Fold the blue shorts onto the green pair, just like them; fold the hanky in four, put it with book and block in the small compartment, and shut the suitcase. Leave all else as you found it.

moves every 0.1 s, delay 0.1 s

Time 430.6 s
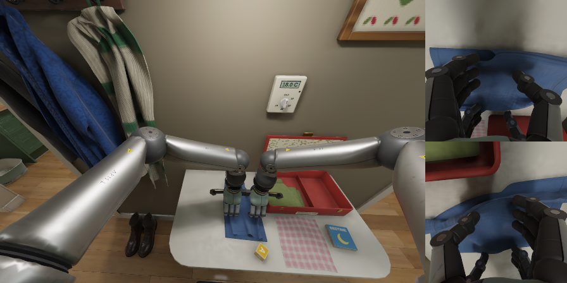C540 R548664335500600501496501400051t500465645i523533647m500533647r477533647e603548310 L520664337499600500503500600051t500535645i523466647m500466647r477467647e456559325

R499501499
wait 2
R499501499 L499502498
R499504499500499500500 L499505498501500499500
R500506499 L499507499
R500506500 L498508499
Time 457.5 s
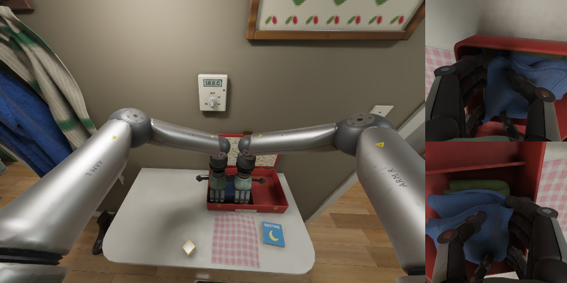C540 R533659347500599490497490401029t500476645i523522647m500523647r477522646e584545318 L505659348500599490504510599028t500524645i523478647m500478647r477478647e449546325

hold
L500499499
hold
hold
R499497500t500499500 L499498499i500499500m500499500r500499500
R499495500i500501500m500501500r500501500 L499495499t500501500
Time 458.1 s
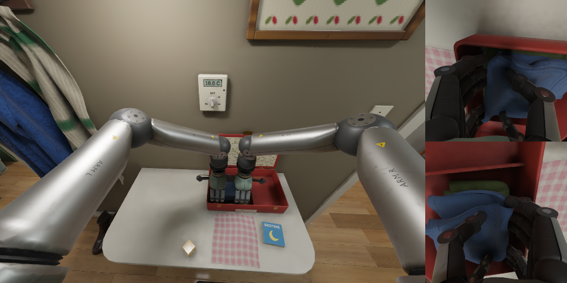C540 R533659346500599490497490401029t500476645i523522647m500523647r477522646e584544318 L505659348500599490504510599028t500524645i523478647m500478647r477478647e449546325

R500493499501500500500 L500493499501500500500m500499500
R500492498502500500500t500498500i500502500r500502500 L500491499502500500500t500502500i500498500m500499500r500499500e502491499
R500490499502500500500m500501500 L499490499m500498500r500498500e501490499
R500488499502500500500m500501500 L499489499502500500500e497495500
R500487499t500499500i500501500m500501500r500501500 L499488499t500501500i500499500e496495500
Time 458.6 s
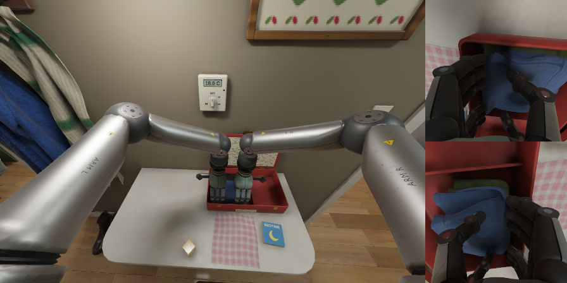C540 R533655347500600492497492400032t500474645i523524647m500524647r477524646e585542318 L505655348500600492504508600032t500526645i523476647m500476647r477476647e449542325

R499487499502500500500m500501500 L499487498502500500500e499491499
R500485498 L499485499
R501484497502500500500 L499484498502500500500
R503483495502500500500 L498483495502500500500
R505482492502500500500 L496483492502500500500
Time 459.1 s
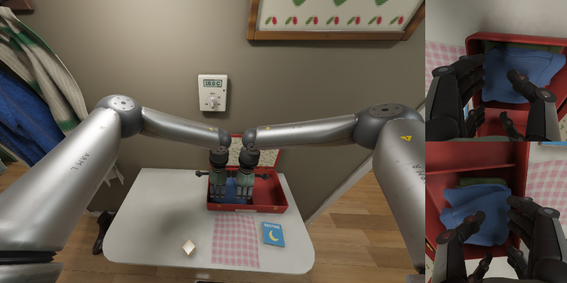C540 R534648346500600496497496400033t500474645i523524647m500525647r477525646e588538316 L505648347500600496504504600033t500526645i523475647m500475647r477475647e447538325

R507482489 L495482490
R509482488502500500500 L495482488502500500500
R510483487 L495483488
R510484487501500499500 L495484488501500500500
R509486488501500499500 L495485489501500500500
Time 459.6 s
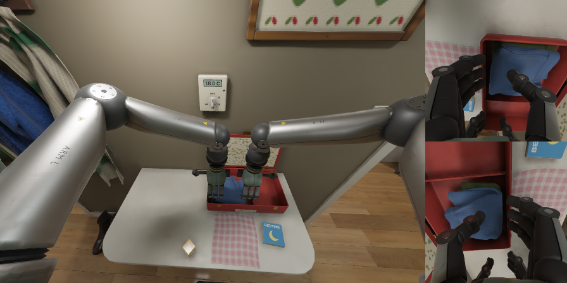C540 R539639341500600499497499400033t500474645i523525647m500525647r477525646e596532312 L502639342500600499504501600033t500526645i523475647m500475647r477475647e441531324

R507487490501500500500 L496487490
L497493494
R501497498
L499500499500500500500
hold
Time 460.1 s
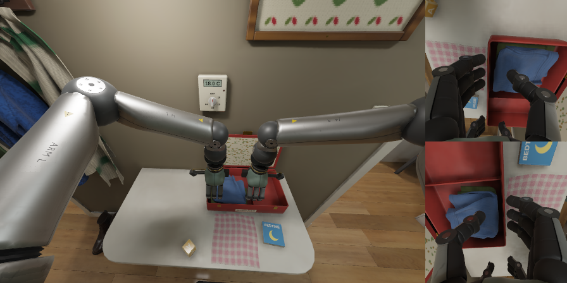C540 R541635338500600500497500400033t500474645i523525647m500525647r477525646e600529309 L501635340500600500504500600033t500526645i523475647m500475647r477475647e438528323

R499500497 L499499498
R498500492 L501500492
R498501486m500499500r500499500e501498499 L502501486i500501500
R498502483 L503502482
R498504481t500501500i500499500 L503503481m500501500r500501500
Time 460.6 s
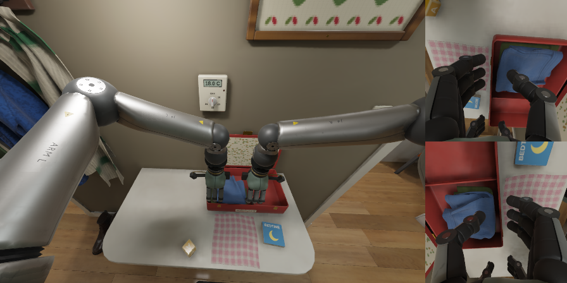C540 R541635334500600500497500400033t500474645i523525647m500524647r477525646e601528308 L502635336500600500504500600033t500526645i523476647m500475647r477475647e438528323

R498505479 L503505480t500499500
R498506479m500499500r500499500 L503506479
R497508478 L503508478
R497510478 L503509478e507504501
R498510479 L503511479
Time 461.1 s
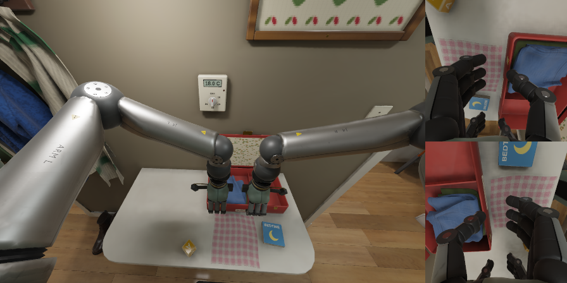C540 R540639324500600500497500400031t500475645i523524647m500523647r477523646e603530308 L504639325500600500504500600032t500525645i523476647m500476647r477476647e440530323

R498511480 L503512480
R498513482 L502513482
R498514483 L502513484
R498516484 L502516484
R498518485e495511505 L502518485
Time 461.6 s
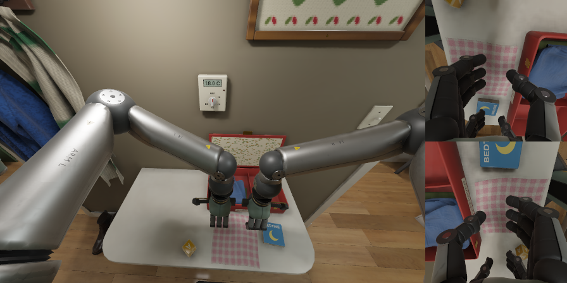C540 R540646314500600500497500400031t500475645i523524647m500523647r477523646e602535309 L506646316500600500504500600032t500525645i523476647m500476647r477476647e444534324

R499519486 L501519486
R499520487 L501520487
R498520489 L501520489
R499520490 L501520490
R499519492 L500520492
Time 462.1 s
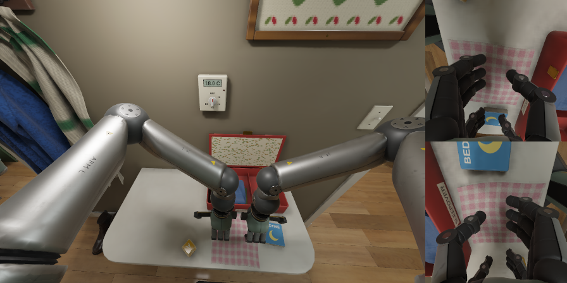C540 R539657308500600500497500400031t500475645i523524647m500523647r477523646e600543312 L507657309500600500504500600032t500525645i523476647m500476647r477476647e449543326

R499518493 L500519493
R499516494 L500516495
R499514495 L500514496
R499509497 L500509497
hold
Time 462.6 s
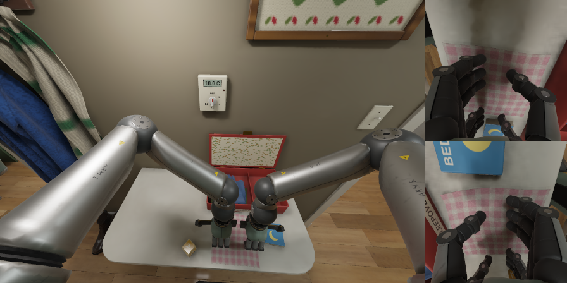C540 R539666305500600500497500400031t500475645i523524647m500523647r477523646e599551313 L508666307500600500503500600032t500525645i523476647m500476647r477476647e451551326

hold
hold
R499501499 L499501500e501498500
R499503500e501506499 L499503500
R500505500e504510498 L499505500
R500506500e504513497 L499506500
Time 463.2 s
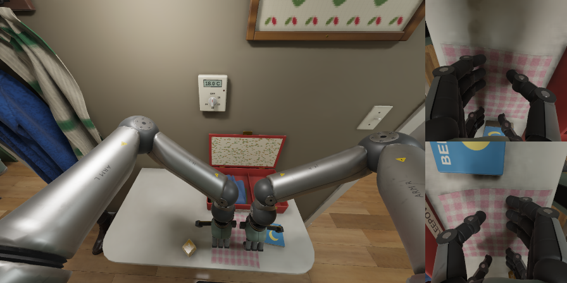C540 R539668305500600500497500400031t500475645i523524647m500523647r477523646e599553313 L508668307500600500504500600032t500525645i523476647m500476647r477476647e452551326

R500506500 L500506500
R499504500 L500505500
R499502500
hold
hold
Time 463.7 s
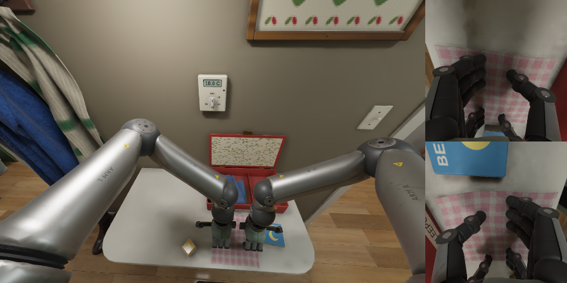C540 R539670305500600500497500400031t500475645i523524647m500523647r477523646e600557312 L508670307500600500504500600032t500525645i523476647m500476647r477476647e453553326

hold
R499500499 L499500499
R499501499 L499501499
R499502499 L499502499
L499502499
R500501499 L499502499
R500502499
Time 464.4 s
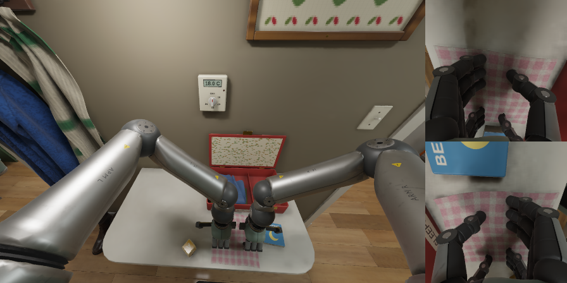C540 R539671305500600500497500400031t500475645i523523647m500523647r477523646e600557312 L508671307500600500504500600031t500525645i523476647m500476647r477477647e453554326

hold
hold
Rt500501500m500501500
Lt500499500
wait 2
Lt500497500i500503500m500503500r500502500
Rt500506498i500497499m500497499r500498499 Lt500495498m500503499r500503499
Rt500512497i500494499m500494499r500495499 Lt500489497i500506499m500506499r500506499
Rt500515495i500492498m500492498r500493498 Lt500486495i500507498m500507498r500508498
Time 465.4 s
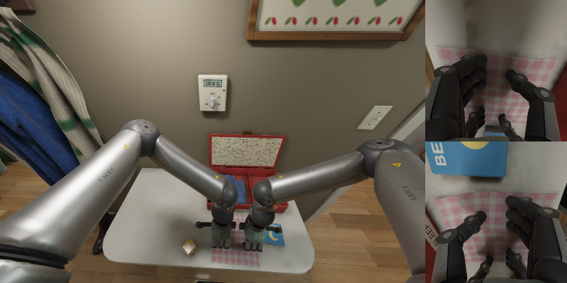C539 R539671306500600500497500400029t500476645i523523646m500523646r477523646e600557313 L508671307500600499504501600027t500523644i523478646m500478646r477478646e453554326

R499501500t500512496i500493499r500493499 Lt500488496i500507498m500507498r500507498
Rt500509497i500494499m500494499r500494499 L499501500t500491498i500506499m500506499r500506499
R499501499t500505499r500495500 Lt500496500
Rt500501501r500498500 L499501500t500510504i500495502m500495502r500495502
R500501499t500497502i500500501m500500501r500500501 Lt500512505i500493503m500493503r500493503
